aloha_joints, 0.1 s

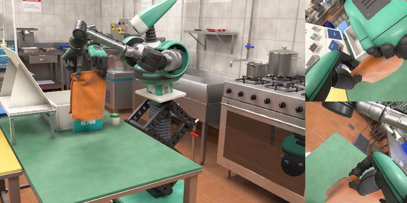R joints 99 -6 -66 65 95 -73 -21, 458 227 302, 0 7 -100, 0 100 7, 6, tips 15 28 125, 24 48 125, 7 49 126, -10 43 56, -22 42 51. L joints 101 37 -66 55 109 -102 -64, 580 230 302, -1 8 -100, 0 100 8, 6, tips 16 -41 124, 23 -64 125, 8 -59 125, -10 -43 56, -22 -42 51. Torso joints 236. Base. Camera 1075 1579 548, -54 -81 -24, -84 55 3
[1.769, 0.650, -1.149, 0.966, 1.901, -1.775, -1.118, 0.06, 0.016, -0.041, 0.124, 0.023, -0.064, 0.125, 0.008, -0.059, 0.125, -0.010, -0.043, 0.056, -0.022, -0.042, 0.051, 1.727, -0.101, -1.154, 1.131, 1.654, -1.281, -0.358, 0.06, 0.015, 0.028, 0.125, 0.024, 0.048, 0.125, 0.007, 0.049, 0.126, -0.010, 0.043, 0.056, -0.022, 0.042, 0.051, 0.236, 0.000, 0.000, 0.000]

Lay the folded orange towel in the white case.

[1.770, 0.650, -1.149, 0.965, 1.901, -1.776, -1.118, 0.00, 0.019, -0.071, 0.108, 0.022, -0.051, 0.120, 0.005, -0.043, 0.117, -0.010, -0.043, 0.056, -0.022, -0.042, 0.051, 1.727, -0.101, -1.154, 1.131, 1.654, -1.280, -0.358, 0.01, 0.020, 0.068, 0.108, 0.018, 0.031, 0.117, 0.004, 0.031, 0.115, -0.010, 0.042, 0.056, -0.021, 0.042, 0.051, 0.236, -0.002, -0.054, 0.002]
